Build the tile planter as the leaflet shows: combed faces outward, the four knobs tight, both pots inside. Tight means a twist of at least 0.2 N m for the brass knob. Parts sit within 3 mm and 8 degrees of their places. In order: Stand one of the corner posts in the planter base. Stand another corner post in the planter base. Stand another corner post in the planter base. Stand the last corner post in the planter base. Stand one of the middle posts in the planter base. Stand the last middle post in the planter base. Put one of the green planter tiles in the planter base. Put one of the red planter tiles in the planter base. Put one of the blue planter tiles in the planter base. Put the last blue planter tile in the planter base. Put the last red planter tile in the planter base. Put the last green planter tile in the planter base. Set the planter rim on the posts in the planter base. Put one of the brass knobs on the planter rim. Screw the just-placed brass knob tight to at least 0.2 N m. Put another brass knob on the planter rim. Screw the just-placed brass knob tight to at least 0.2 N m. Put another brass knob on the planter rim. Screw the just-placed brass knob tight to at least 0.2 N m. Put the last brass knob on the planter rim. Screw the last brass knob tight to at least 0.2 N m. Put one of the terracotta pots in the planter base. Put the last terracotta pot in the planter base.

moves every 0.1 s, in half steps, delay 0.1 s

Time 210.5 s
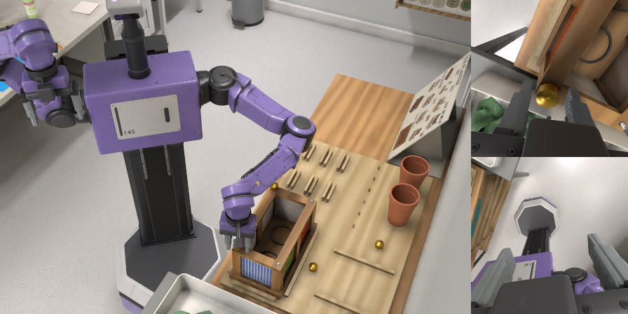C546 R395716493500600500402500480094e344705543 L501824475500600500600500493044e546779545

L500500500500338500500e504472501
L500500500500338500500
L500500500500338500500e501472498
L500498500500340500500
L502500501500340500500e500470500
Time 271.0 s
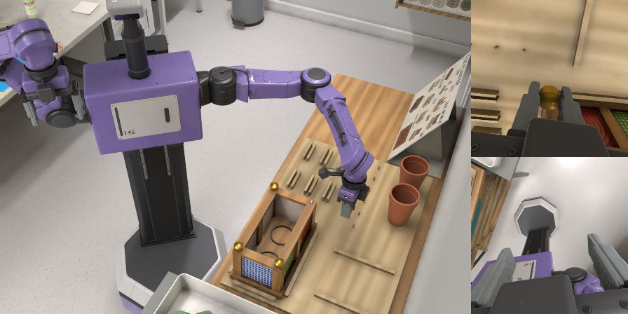C546 R395716493500600500402500480094e344705543 L580825508501600499457500410026e563770591

L385440535502368504500
L406466529500392503500
L437500520502426501500
L463528511502456501500
L483536504
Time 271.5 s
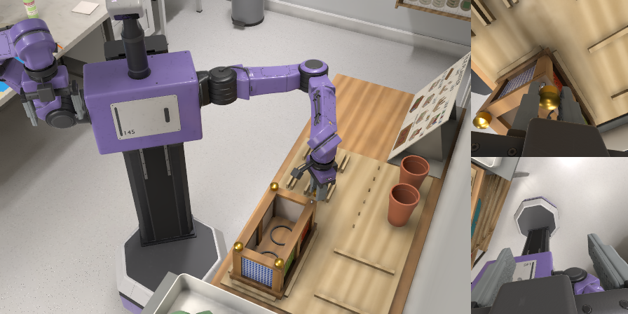C546 R395716493500600500402500480094e344705543 L559815516501600499539499408026e562769599

hold
L497512500
hold
hold
hold
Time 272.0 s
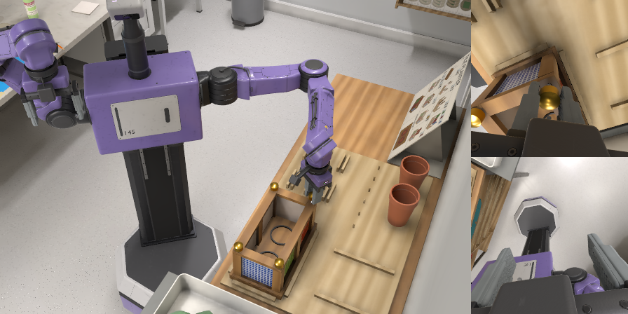C546 R395716493500600500402500480094e344705543 L557820516500600500547500412026e562769600

hold
L501502498
L501504498
L500508500
L500510500
L500514500
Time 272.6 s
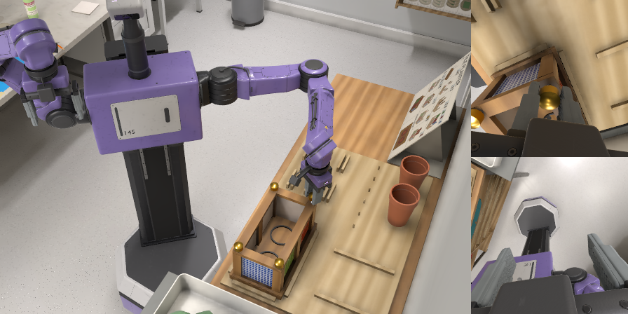C546 R395716493500600500402500480094e344705543 L557820516500600500547500412026e562769600

L500514500
L500514500
L500510500
hold
hold
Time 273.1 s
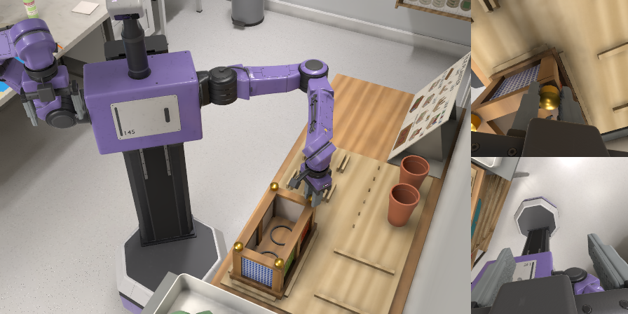C546 R395716493500600500402500480094e344705543 L557823516500600500547500412026e562769600

hold
hold
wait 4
L500500500500548500500
L500500500500598500500
L501500498500638500500
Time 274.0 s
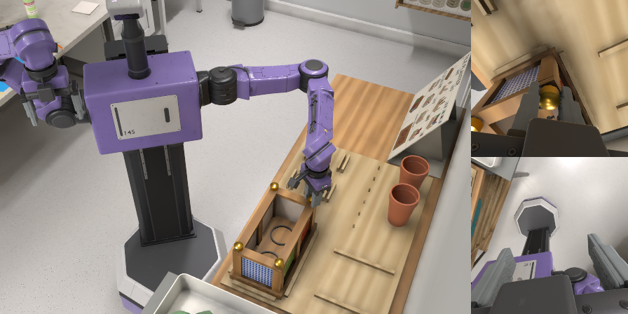C546 R395716493500600500402500480094e344705543 L557823516500600500537500407026e562769600

L500500500500654500500
L500500500500658500500
L500500500500660500500
L500500500500660500500
L500500500500660500500
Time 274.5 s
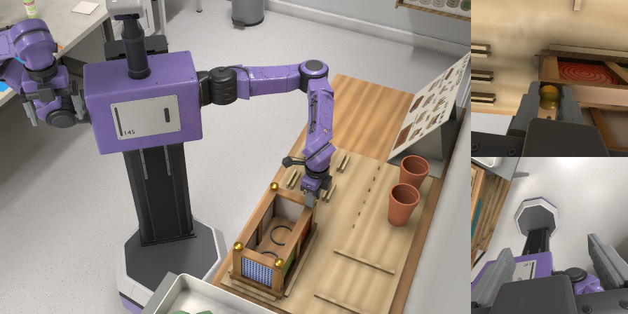C546 R395716493500600500402500480094e344705543 L557823516500600500447500415026e562770600

L500500500500660500500
L500500500500662500500
L500500500500662500500
L500500500500662500500
L500500500500660500500
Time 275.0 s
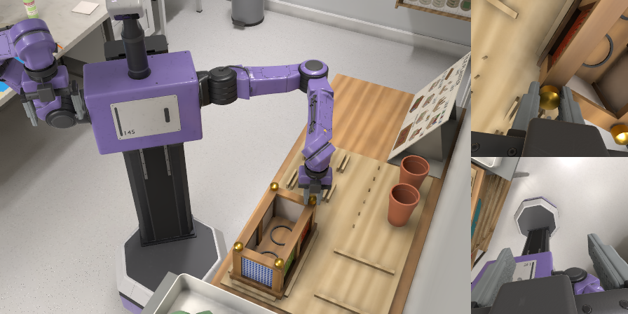C546 R395716493500600500402500480094e344705543 L557824516500600500400500510026e562770600

L500500500500660500500
L500500500500662500500
L502500501500662500500
L502500501500662500500
L502500501500660500500
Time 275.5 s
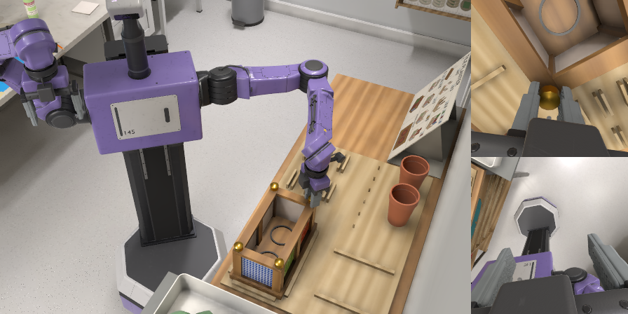C546 R395716493500600500402500480094e344705543 L557824516500600500464500593026e562770600

L502500501501660498500
L502500501501660498500
L502500501501662498500
L502500501500662500500
L503500500500662500500
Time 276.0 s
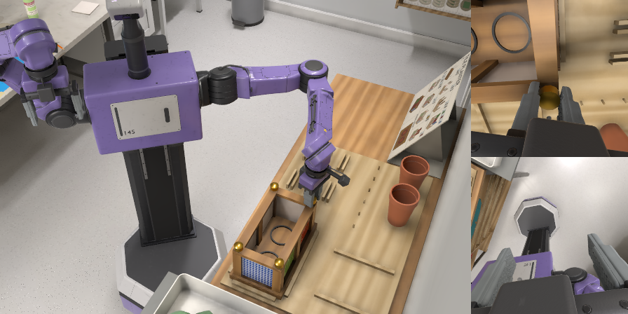C546 R395716493500600500402500480094e344705543 L557824516500600500575500566026e562770600

L503500500500660500500
L501500498500660500500
L501500498500654500500
L501500498500612500500
L501500498500566500500
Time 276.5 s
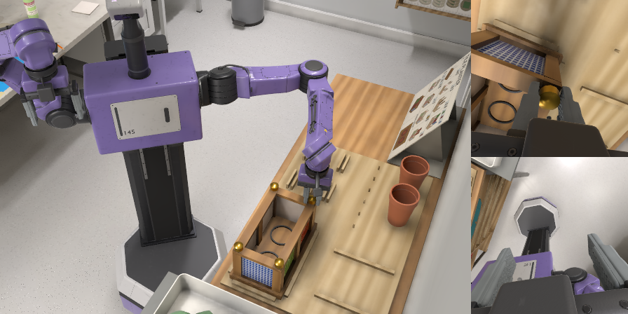C546 R395716494500600500402500480094e344705543 L557824516500600500596500474026e562770600

hold
hold
hold
hold
L500500500500450500518
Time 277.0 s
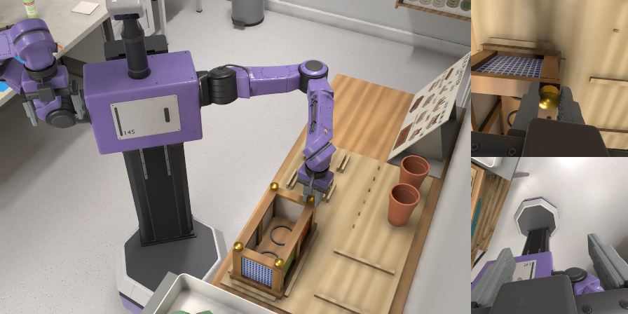C546 R395716494500600500402500480094e344705543 L557824516500600500585500447026e562770600

L500500500500400500500
L500500500500360500500
L500500500500344500500
L500498500501340498500
L500498500501340498500
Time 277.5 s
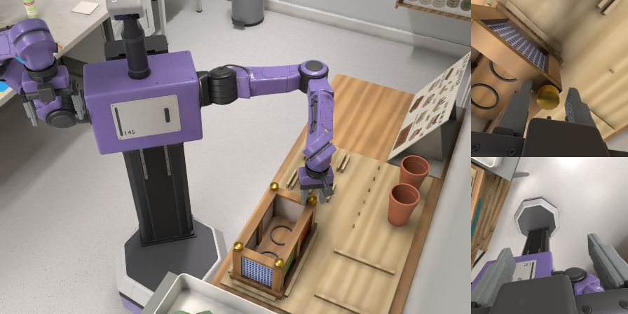C546 R395716493500600500402500480094e344705543 L557824516500600500598500517044e562770600

L498498499500340500500
L498500499500338500500
L498500499500338500500
L500498500500338500500
L500498500500338500500
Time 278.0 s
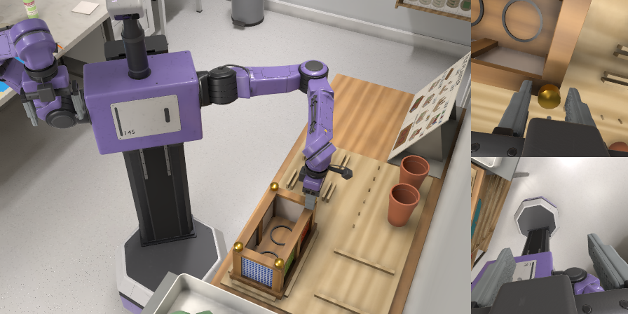C546 R395716493500600500402500480094e344705543 L557824516500600500528500596044e562770600

L500498500500338500500
L500500500500338500500
L500500500500338500500
L500500500500338500500
L499500502500338500500
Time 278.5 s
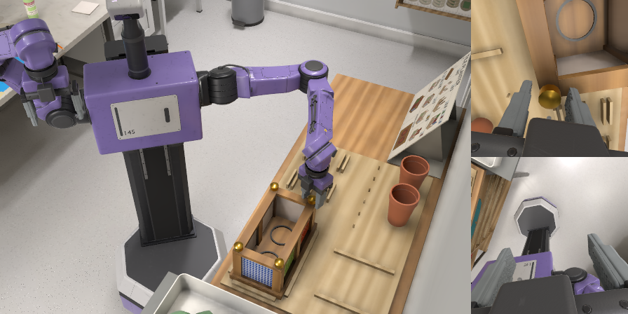C546 R395716493500600500402500480094e344705543 L557823516500600500426500568044e562770600

L499500502500338500500
L500500500500338500500
L500500500500338500500
L500498500500338500500
L500498500499340502500
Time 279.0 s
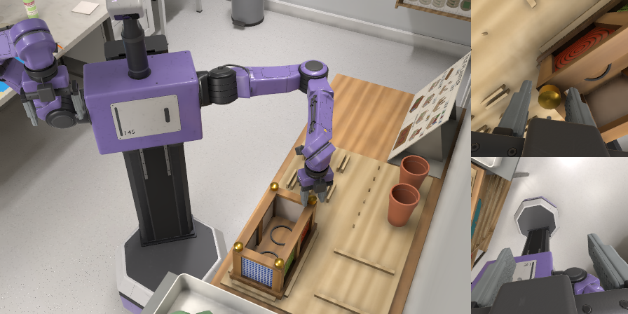C546 R395716493500600500402500480094e344705543 L557823516501600500407501464044e562770600

L500498500499340502500
L500500500499338502500
L500500500500354500460
L500500500500436500460
L500500500500532500466
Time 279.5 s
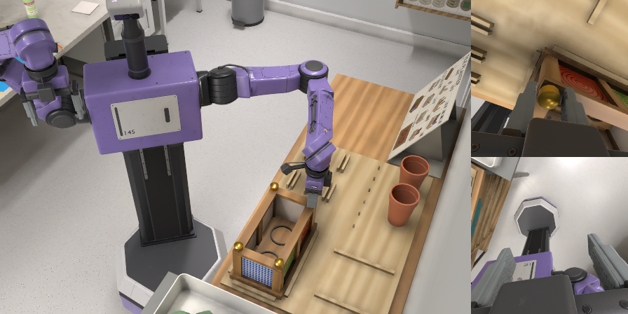C546 R395716493500600500402500480094e344705543 L557823516500600500479500402034e562770600

L500500500500608500500
L500500500500644500500
L500500500500658500500
L500500500500660500500
L499500502500662500500
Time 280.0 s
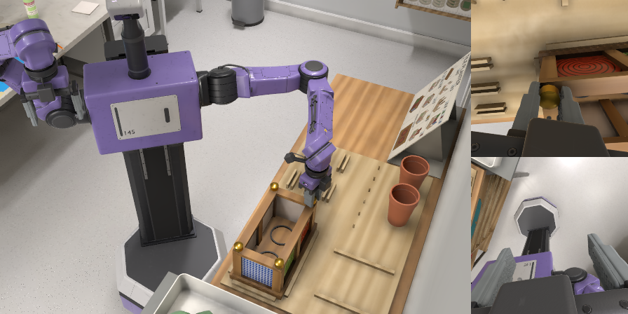C546 R395716493500600500402500480094e344705543 L557823516500600500423500436026e562770600

L499500502500662500500
L500500500500662500500
L500500500500662500500
L502500501500662500500
L502500501500662500500
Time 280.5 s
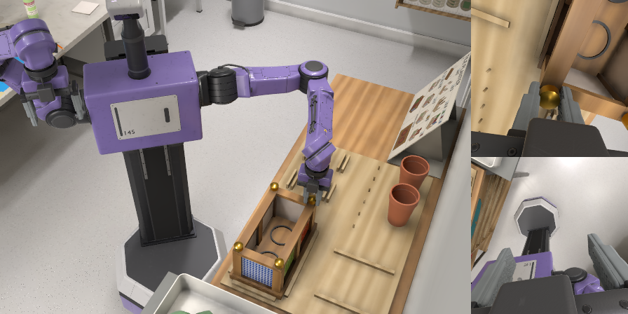C546 R395716493500600500402500480094e344705543 L557823516500600500409500541026e562771600

L502500501500662500500
L502500501500662500500
L502500501500662500500
L503500500500662500500
L503500500500662500500
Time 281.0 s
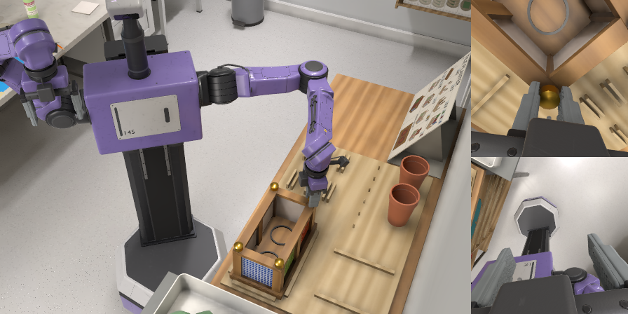C546 R395716493500600500402500480094e344705543 L557823516500600500485500599026e562771600

L503500500500662500500
L503500500498662499500
L503500500498662499500
L501500498500662500500
L501500498500662500500
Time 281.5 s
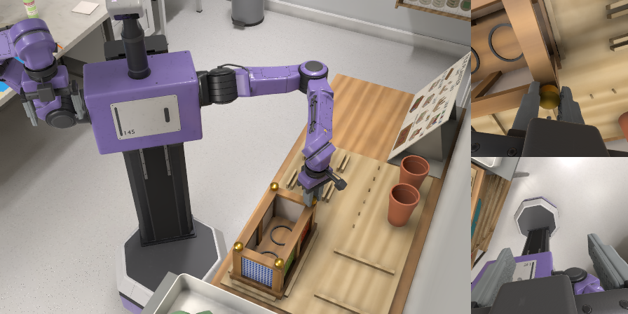C546 R395716493500600500402500480094e344705543 L557823516500600500588500548026e562771600

L501500498500662500500
L501500498500652500500
L501500498500612500500
L501500498500564500500
hold
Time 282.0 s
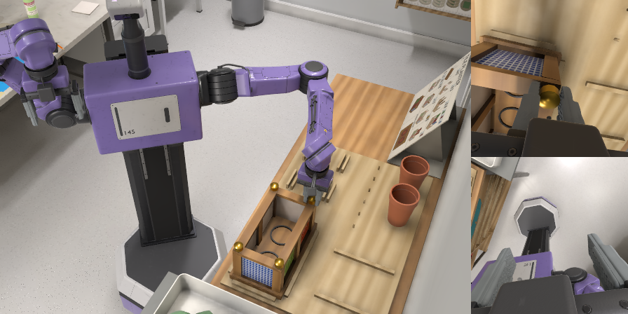C546 R395716494500600500402500480094e344705543 L557823516500600500589500454026e562771600

hold
hold
hold
L500500497500450500518
L500500497500400500500
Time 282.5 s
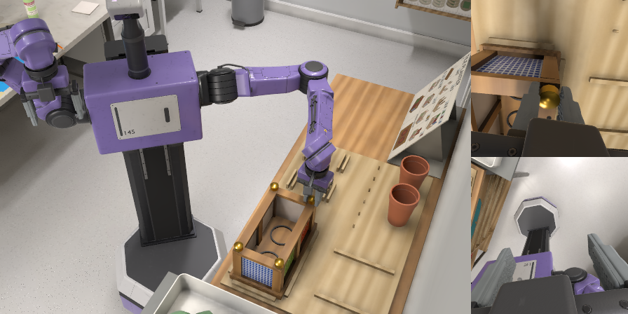C546 R395716494500600500402500480094e344705543 L557823516500600500585500447026e562771600

L500500497500360500500
L500500500500346500500
L499500502500340500500
L499500502498340499500
L499500502500338500500
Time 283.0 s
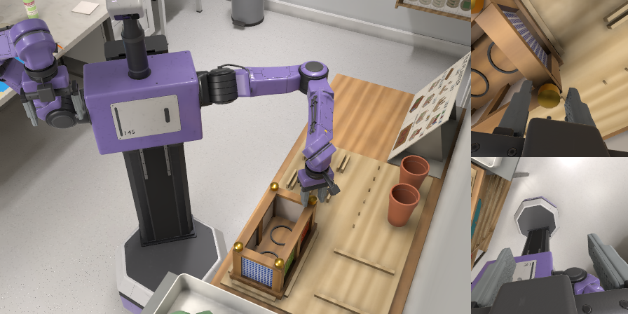C546 R395716493500600500402500480094e344705543 L557824516500600500592500539044e562771599

L500500500500338500500
L500500500500338500500
L500500500500338500500
L500500500500338500500
L500498500500338500500
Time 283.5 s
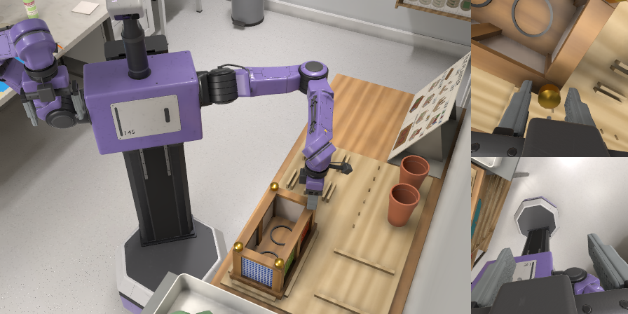C546 R395716493500600500402500480094e344705543 L557824516500600500517500599044e562771600

L500498500500338500500
L500500500500338500500
L500500500500340500500
L500500500500340500500
L500500500500338500500
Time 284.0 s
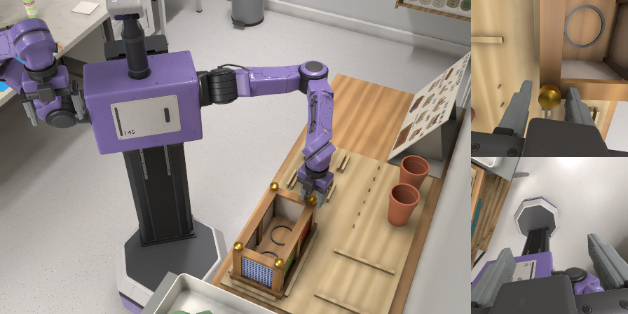C546 R395716493500600500402500480094e344705543 L557824516500600500413500550044e562771600

L500500500500338500500
L500500500500338500500
L500500500500338500500
L500500500499338502500
L500500500499338502500
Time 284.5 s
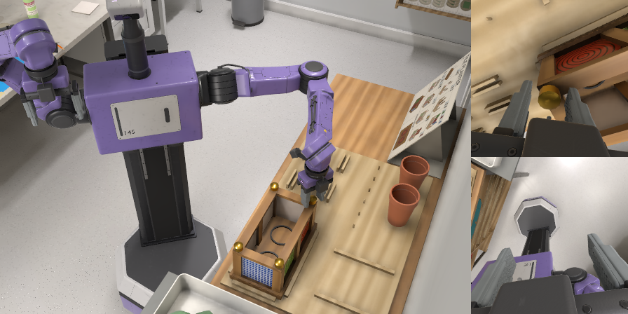C546 R395716493500600500402500480094e344705543 L557824516501600500411501454044e562771600

L499498502499338502500
L499498502500354500460
L499500502500438500460
L500500500500534500473
L500500500500608500500
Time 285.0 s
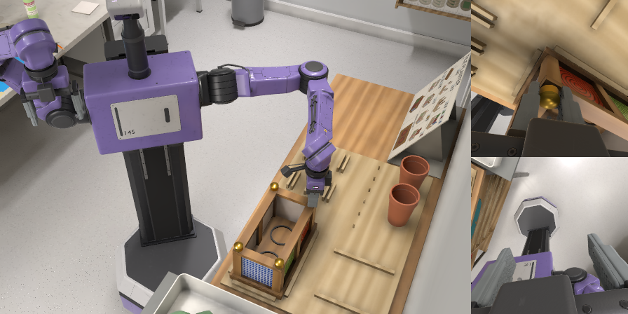C546 R395716493500600500402500480094e344705543 L557823516500600500488500401026e562771600

L500500500500644500500
L500500500500656500500
L500500500500660500500
L500500500500660500500
L500500500500662500500
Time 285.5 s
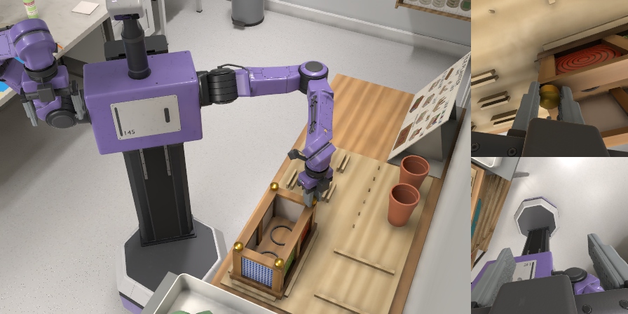C546 R395716493500600500402500480094e344705543 L557824516500600500411500454026e562771600

L500500500500662500500
L500500500500662500500
L500500500500662500500
L500500500500662500500
L502500501500662500500
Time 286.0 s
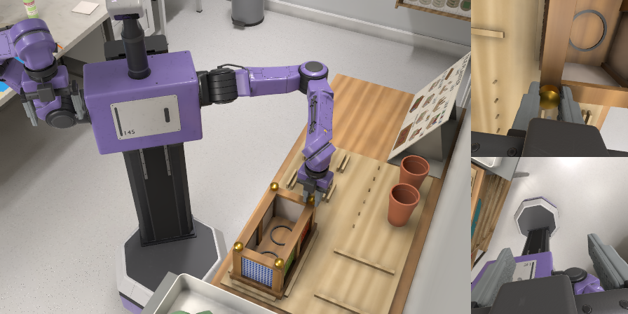C546 R395716493500600500402500480094e344705543 L557824516500600500420500560026e562771600

L502500501500662500500
L502500501500662500500
L503500500500662500500
L503500500500662500500
L501500498500662500500
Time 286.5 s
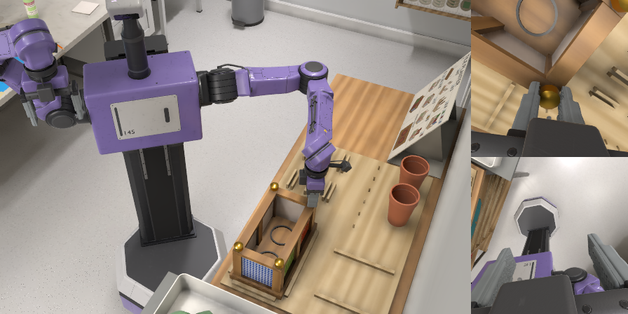C546 R395716493500600500402500480094e344705543 L557824516500600500518500598026e562771600

L501500498500662500500
L501500498500662500500
L501500498500662500500
L501500498500662500500
L501500498500662500500
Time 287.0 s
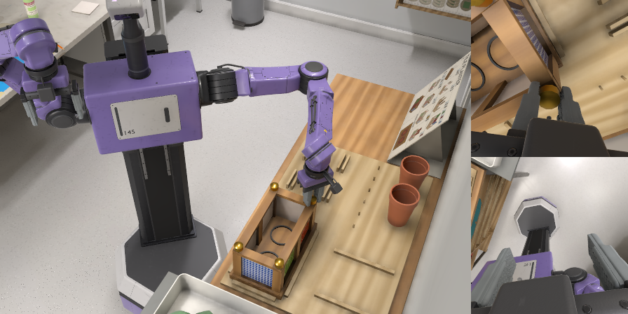C546 R395716494500600500402500480094e344705543 L557824516500600500596500527026e562771600

L501500498500654500500
L501500498500612500500
L501500498500564500500
hold
hold
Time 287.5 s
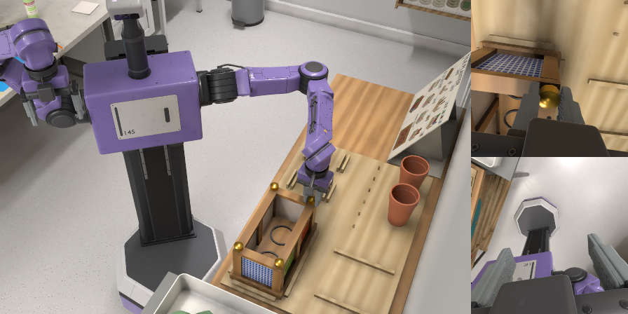C546 R395716494500600500402500480094e344705543 L557824516500600500587500451026e562771600

hold
hold
L500500497500450500518
L500500497500400500500
L500500500500362500500
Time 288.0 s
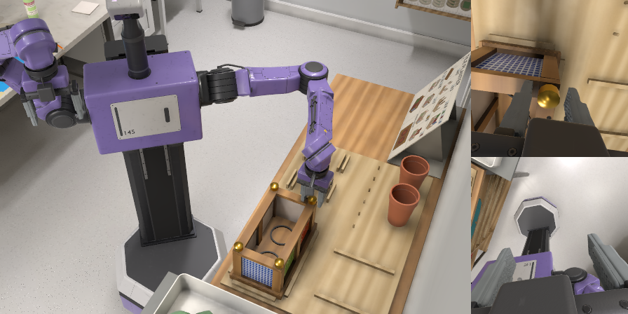C546 R395716493500600500402500480094e344705543 L557824516500600500591500458044e562771600

L499500502500346500500
L499500502500342500500
L499500502500338500500
L500500500500338500500
L500500500500338500500
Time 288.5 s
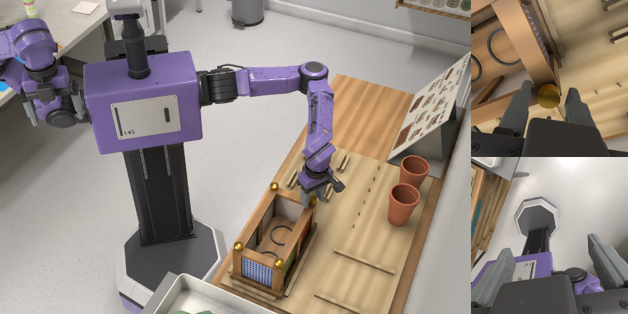C546 R395716493500600500402500480094e344705543 L557824516500600500582500558044e562771599

L500500500500338500500
L500500500500338500500
L500500500500338500500
L500498500500338500500
L500498500501338498500
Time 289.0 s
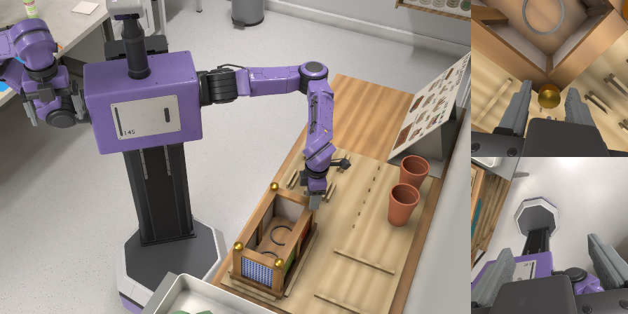C546 R395716493500600500402500480094e344705543 L557824516500600500484500599044e562772600

L500500500501338498500
L498500499500340500500
L500500500500340500500
L500500500500338500500
L500500500500338500500
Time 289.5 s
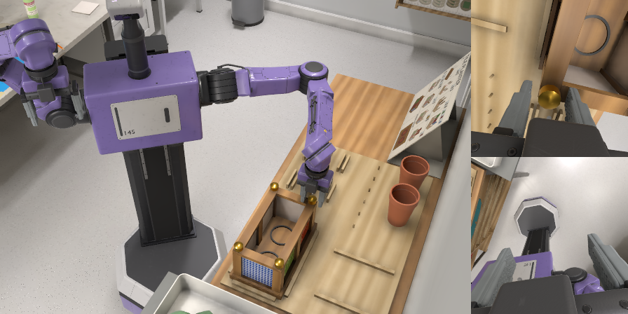C546 R395716493500600500402500480094e344705543 L557824516500600500408500540044e562771600

L500500500500338500500
L500500500500338500500
L499500502500338500500
L499500502500338500500
L500500500500338500500
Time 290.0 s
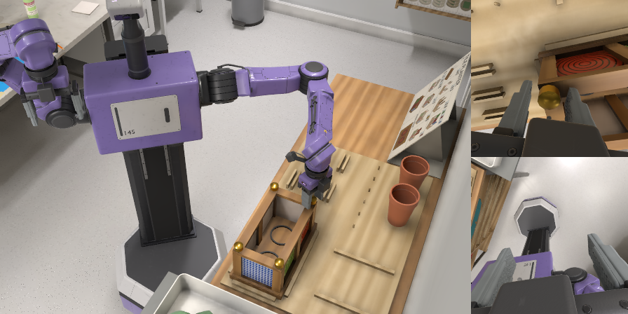C546 R395716493500600500402500480094e344705543 L557824516500600500431501427044e562771599

L500500500500354500460
L500498500500438500460
L500498500500534500460
L498498499499608502490
L498500499499644502490
